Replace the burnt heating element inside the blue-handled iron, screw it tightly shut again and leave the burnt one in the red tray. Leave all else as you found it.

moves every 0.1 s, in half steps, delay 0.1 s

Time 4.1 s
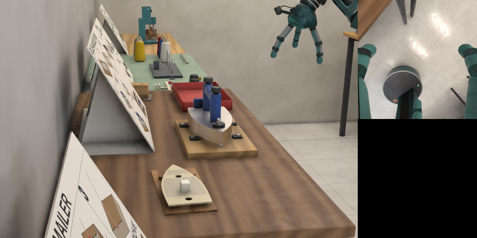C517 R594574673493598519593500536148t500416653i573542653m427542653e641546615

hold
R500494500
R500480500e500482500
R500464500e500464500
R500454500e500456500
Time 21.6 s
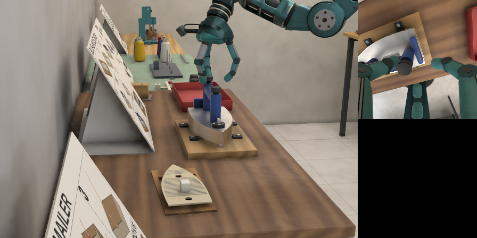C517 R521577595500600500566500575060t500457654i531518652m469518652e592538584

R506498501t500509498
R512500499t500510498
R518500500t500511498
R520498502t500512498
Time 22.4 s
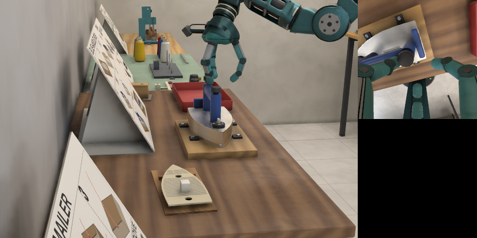C517 R525577594500600499566500575057t500461653i531518652m469518652e595540584

R501498528t500513497
R494498527
R492500517t500499500
R493500511t500493502
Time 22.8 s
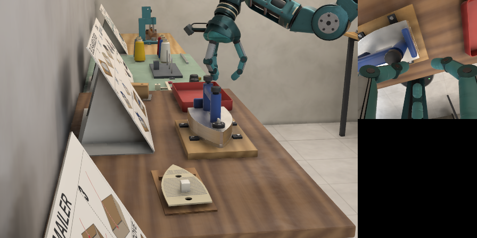C517 R526577599500600500567500575048t500475650i531518652m469518652e595540585

R491498507t500490502
R488500503t500489502
R486502499t500488502
R484502496t500488503
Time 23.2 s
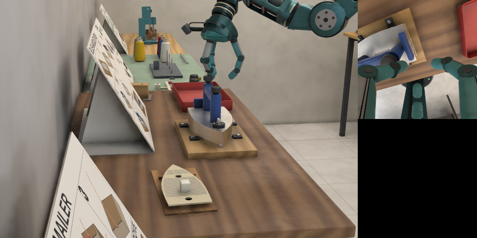C517 R524577601500600500567500574050t500471650i531518652m469518652e593538587

R481502490t500487503
R484502483t500487503
R492502479t500488502
R496502478
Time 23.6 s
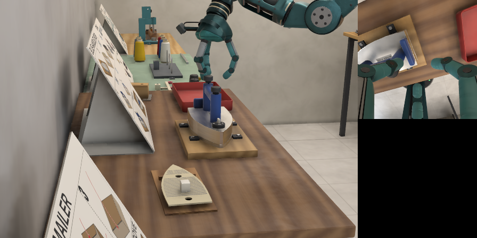C517 R520577600499600500567500574057t500461653i531518652m469518652e591536587

R502502482
R505502486t500502500
R505502487t500504500
R507502489t500506499
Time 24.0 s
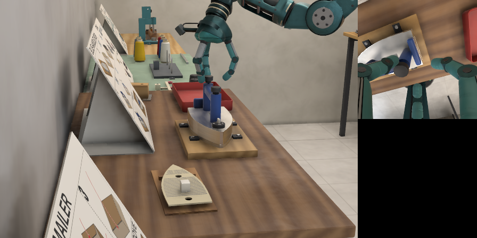C517 R520577596500600500567500574061t500455654i531518652m469518652e591536585

R511500491t500508499
R513500493t500509499
R516500497t500510499
R518500502t500510498
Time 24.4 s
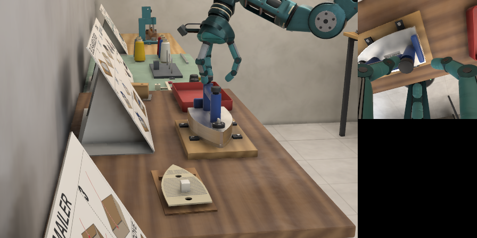C517 R522577594500600500566500575059t500458654i531518652m469518652e593538584

R517500508t500510498
R511500515t500510498
R508500519t500510498
R504500524t500509498
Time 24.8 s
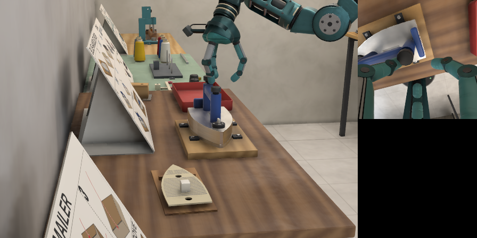C517 R526577594500600499566500575055t500464653i531518652m469518652e595540584

R496498524
R492498521t500501500
R491500515t500497501
R491500511t500495501
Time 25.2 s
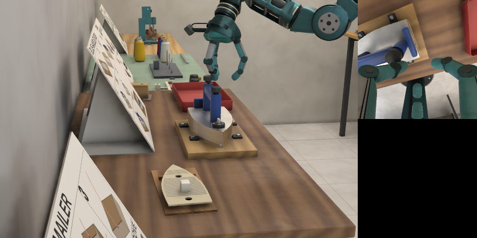C517 R526577598500600500566500575049t500473651i531518652m469518652e595540585

R489500509t500493502
R486500505t500491502
R484500501t500490502
R482500498t500490502
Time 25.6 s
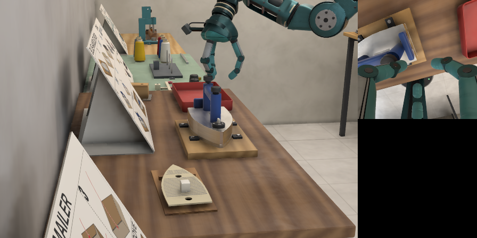C517 R524577601500600500567500574051t500470651i531518652m469518652e594538587

R483502492t500490502
R487502485t500489502
R492502481t500490502
R496502478t500492502
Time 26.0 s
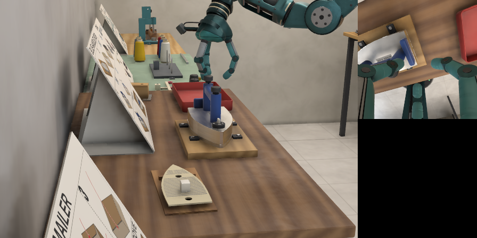C517 R520577601499600500567500574055t500464652i531518652m469518652e591536587

R502502478
R506502481t500500501
R509502485t500503499
R509502489t500505499
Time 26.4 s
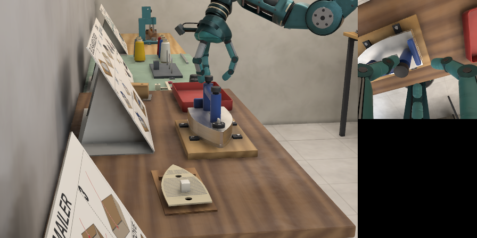C517 R520577596500600500567500574060t500456654i531518652m469518652e591536585

R505502493t500507499
Rt500508499
R502500502t500509498
Rt500509498
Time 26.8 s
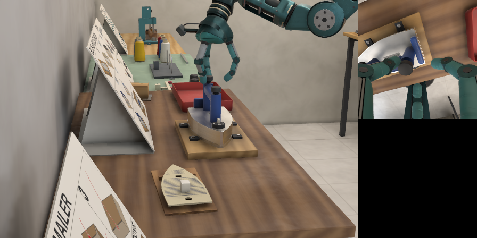C517 R521577595500600500567500575059t500458654i531518652m469518652e592537584

Rt500509498
R502498502t500510498
R498498500t500511498
R494492497
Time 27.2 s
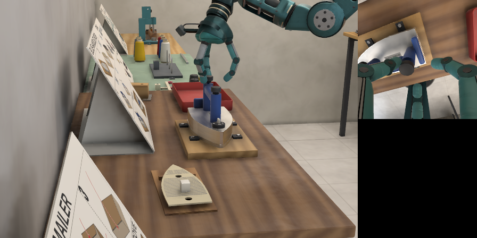C517 R520577594500600500566500575057t500461653i531518652m469518652e592537584

R491484491t500510498
R492474481
R495468470
R501474450500496500500t500498500
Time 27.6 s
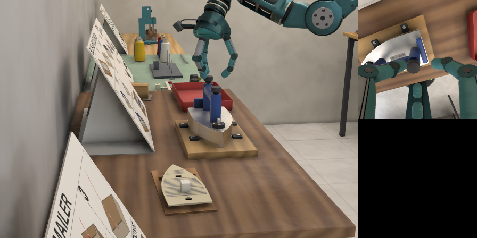C517 R519573591500600500567500574050t500471651i531518652m469518652e590536583

R505484429500494500500t500494501
R510494417500494500500t500494501
R512500411500494500500t500496501
R511512425
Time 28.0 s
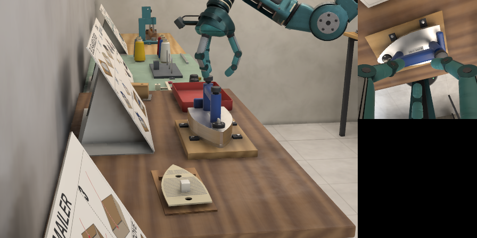C517 R520570575500600500564500577054t500466652i531518652m469518652e590538576

R509524449500496500500
R508532475
R506530497
R509524509
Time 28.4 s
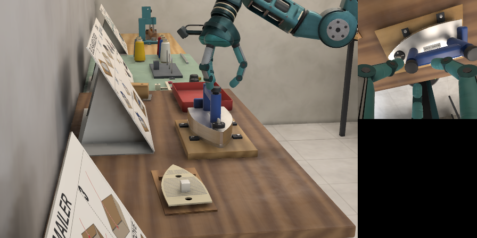C517 R522575566500600501562500579055t500465652i531518652m469518652e593542570

R511512513
R509504511
R509504509
R507504507t500504499
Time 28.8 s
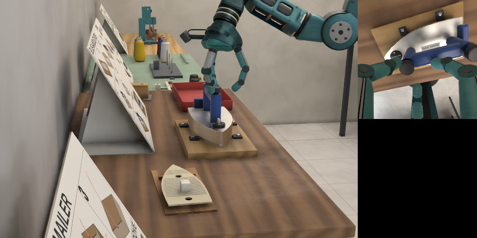C517 R523577567499600500562501579057t500460653i531518652m469518652e596543571

R505504508500500498500t500506499
Rt500507499
Rt500508499
Rt500509499
R508504503t500510498
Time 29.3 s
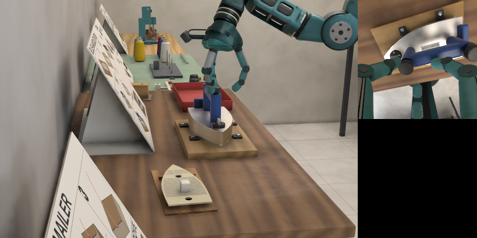C517 R524578567499600499561501579058t500460653i531518652m469518652e596543571

R514504503t500510498
R520504502t500511498
R523504506t500512498
R521504510
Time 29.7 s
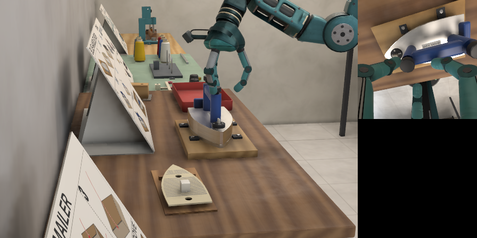C517 R525578566499600499561501579058t500460653i531518652m469518652e597544571

R520504516t500513497
R514504523t500513497
R506502526t500513497
R496502526
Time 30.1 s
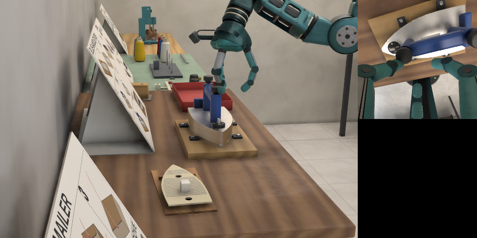C517 R530578568500600499561501580053t500468652i531518652m469518652e600546571

R492500523
R490500517t500498500
R489500511t500495501
R489500509t500493502
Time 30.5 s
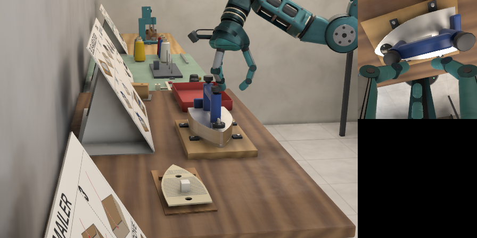C517 R528578572500600500562500579048t500475650i531518652m469518652e599545573

R488500505t500491502
R484500501t500490503
R482502498t500489503
R481502492t500488503
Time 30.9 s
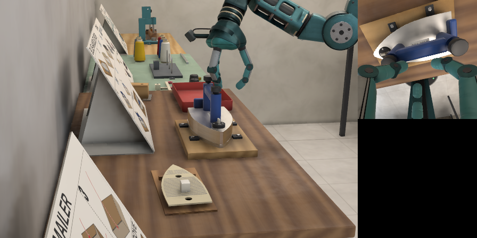C517 R526578574500600500562500579049t500472650i531518652m469518652e597544574

R485502485t500486503
R488502481t500485503
R494502476t500484503
R499502472t500485503
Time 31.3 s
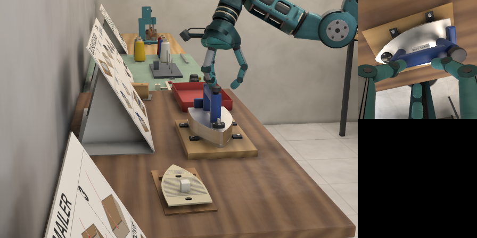C517 R523578573499600500562501578053t500467652i531518652m469518652e595543574

R505502471t500489502
R512504477
R511500487t500501500
R511498493t500507499
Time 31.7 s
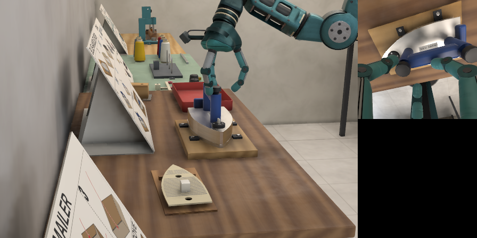C517 R524578568500600500562500579062t500454654i531518652m469518652e596543572

R512500497t500509498
R512502499t500510498
R516502502t500511498
R519500506t500511498
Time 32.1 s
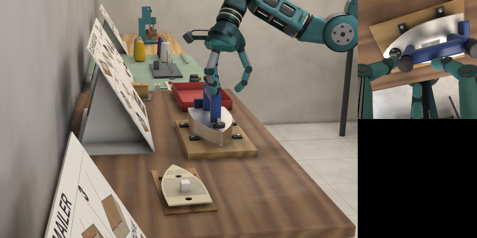C517 R526578567499600500561501579060t500457653i531518652m469518652e597544571

R517500512t500512498
R514500517t500513497
R508500523t500515497
R500500526t500514497
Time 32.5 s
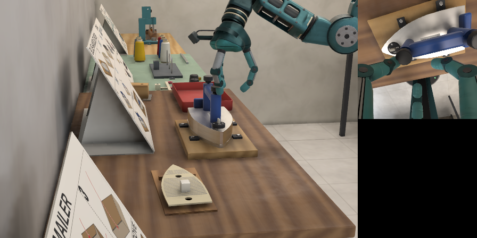C517 R529578567500600499561500580057t500461653i531518652m469518652e600546571

R492498527t500511498
R486498525
R484500520t500501500
R487502509t500497501
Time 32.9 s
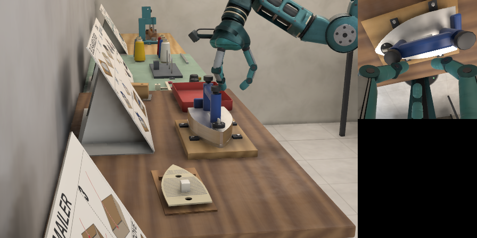C517 R529578572500600500561500579048t500474650i531518652m469518652e599545573

R488500503t500494501
R488498499t500492502
R484500498t500490502
R481502494t500489503
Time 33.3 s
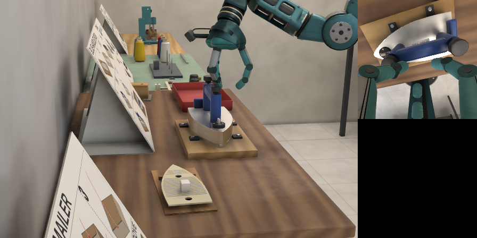C517 R526578574500600500562500579049t500474650i531518652m469518652e597544574

R483502488t500487503
R488502483t500486503
R494502476t500484503
R499502472t500485503
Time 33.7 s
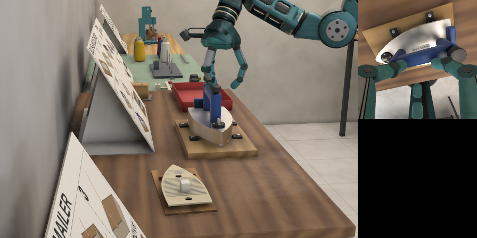C517 R523577574499600500562501578052t500469651i531518652m469518652e595543574

R505502471t500487502
R512502475
R513500485t500499501
R508500495t500505500
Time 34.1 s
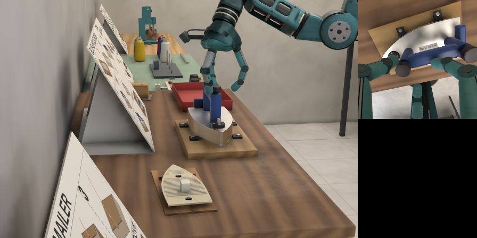C517 R523578568500600500562500579061t500455653i531518652m469518652e595543572

Rt500508499
Rt500509498
Rt500510498
R502500504t500510498
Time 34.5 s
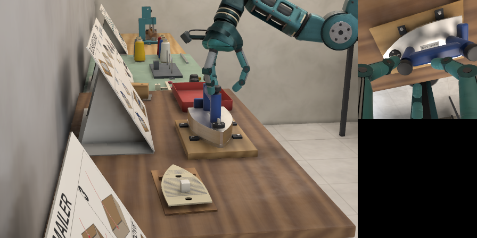C517 R524578568500600500561501579059t500458653i531518652m469518652e596543571

R508498503t500510498
R514500503t500511498
R516500502t500512498
R518500504t500513497
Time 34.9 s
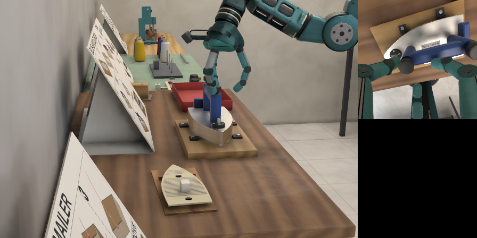C517 R525578567499600500561501579058t500459653i531518652m469518652e597544571

R521500510t500514497
R520500516t500515497
R512500521t500515497
R504498526t500514497
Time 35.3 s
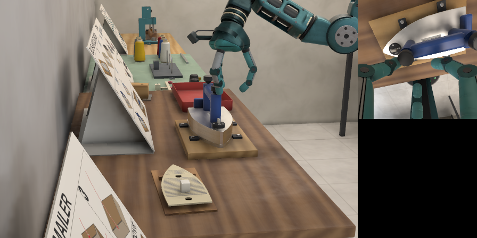C517 R529578567500600499561501579056t500463653i531518652m469518652e599545571

R496498526t500510497
R492500523t500504498
R492502517t500498500
R491500511t500493502
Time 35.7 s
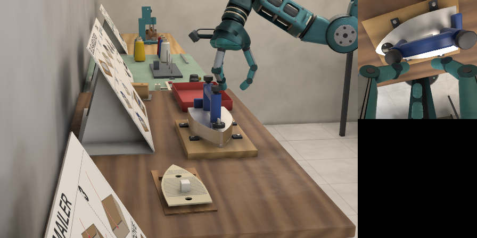C517 R529578572500600500562500579047t500476649i531518652m469518652e600546573

R489498507t500491503
R488498503t500489503
R484500500t500488503
R480502498t500487503
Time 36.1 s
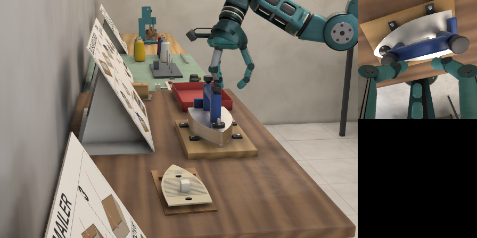C517 R527577574500600500562500579049t500473650i531518652m469518652e598544574

R481502492t500486503
R485502485t500485503
R488502479t500485503
R494502474t500485503
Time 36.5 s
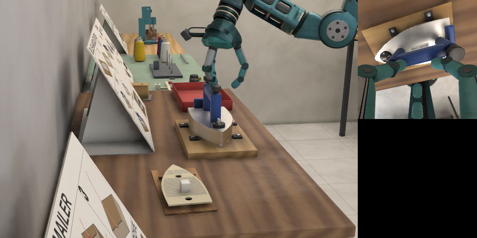C517 R523577574499600500562501578052t500468651i531518652m469518652e596543574

R500502474t500488502
R508502477
R510502483t500498500
R509500487t500503500
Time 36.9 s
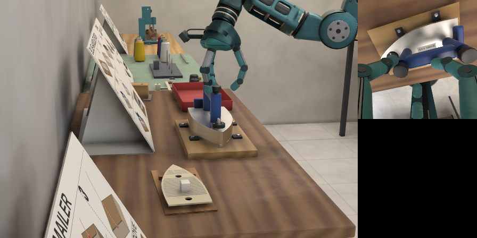C517 R523578569500600500562500579062t500454654i531518652m469518652e595543572

R509500491t500505499
R512500495t500508499
R514500499t500509498
R516500500t500510498
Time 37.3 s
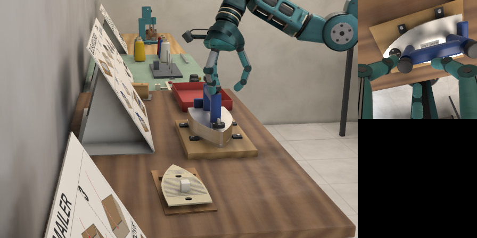C517 R525577567499600500562501579060t500456654i531518652m469518652e597544571

R519500506t500511498
R517500512t500512498
R514500519t500513498
R508500521t500514497
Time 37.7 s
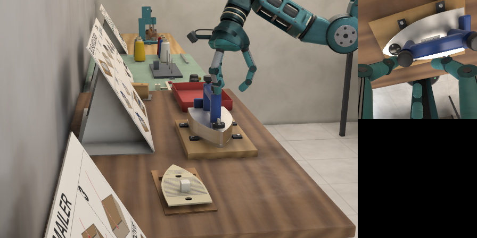C517 R528577567500600499561501579059t500458653i531518652m469518652e599545571

R500500526t500514497
R492500527t500512497
R486500525
R484500520t500501500
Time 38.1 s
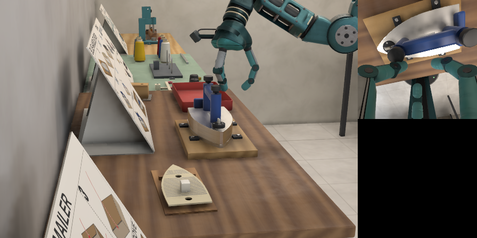C517 R530577571500600500561500579049t500474650i531518652m469518652e600546572

R485500511t500496501
R488500505t500494502
R488500499t500492502
R486500495t500491503
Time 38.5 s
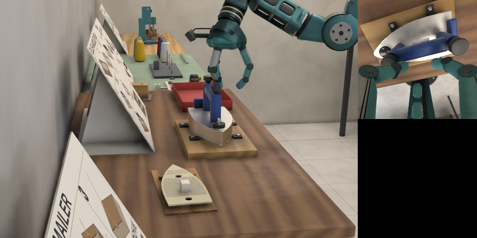C517 R527577574500600500562500579048t500474650i531518652m469518652e598544574

R481500494t500489503
R483500488t500487503
R486502481t500486503
R492502477t500484503
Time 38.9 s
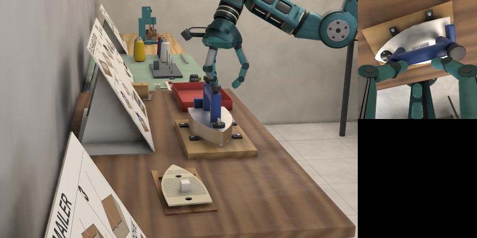C517 R524577574499600500562500578050t500472650i531518652m469518652e596543574

R500502474t500484503
R506502473t500487503
R512502475t500492502
R513500485t500499500
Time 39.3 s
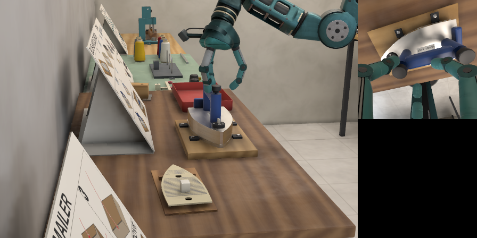C517 R523577570500600500562500578061t500455654i531518652m469518652e595542572

R507500493t500504499
Rt500508498
R500502504t500509498
Rt500510498
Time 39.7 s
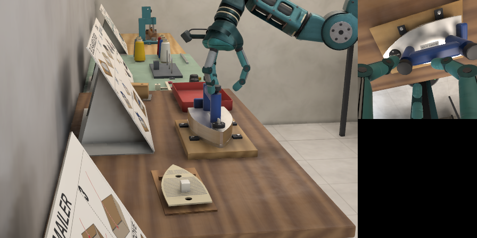C517 R524577568500600500561500579060t500457653i531518652m469518652e596543571

Rt500510498
R506498503t500511498
R512498503t500512498
R516500500
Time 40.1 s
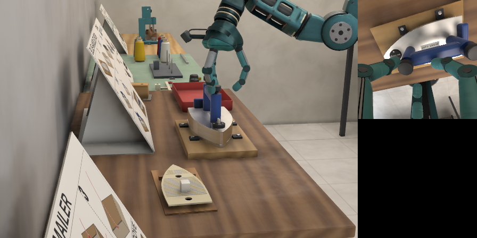C517 R524577567499600500561501579059t500459653i531518652m469518652e596543571

R520500504t500514498
R521500510t500514497
R519500514t500515497
R514500521t500515497
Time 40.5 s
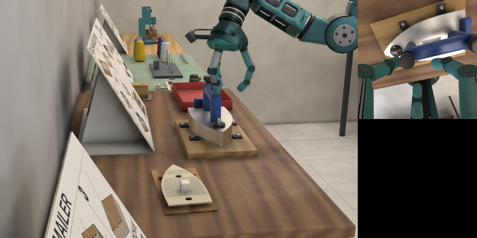C517 R527577566500600499561501579057t500461653i531518652m469518652e598545571

R506500526t500514497
R496498526t500510497
R494500521t500501499
R493500513t500495501
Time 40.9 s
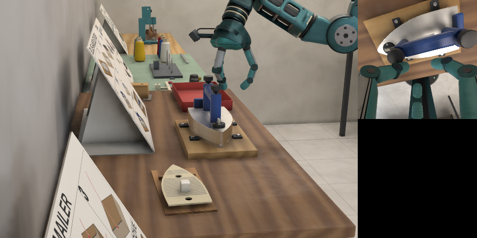C517 R529577571500600500561501579047t500476650i531518652m469518652e600546572

R493500509t500490502
R490498505t500489503
R488500503t500488503
R484502501t500487503
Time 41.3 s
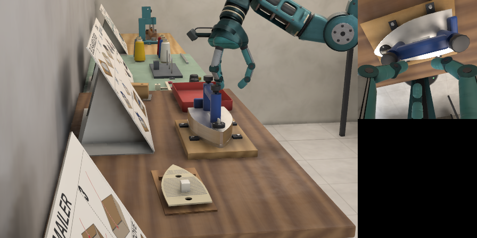C517 R528577573500600500562500579050t500472650i531518652m469518652e598545574

R482502496t500486503
R481502490t500486503
R486502483t500486503
R492502479t500487502
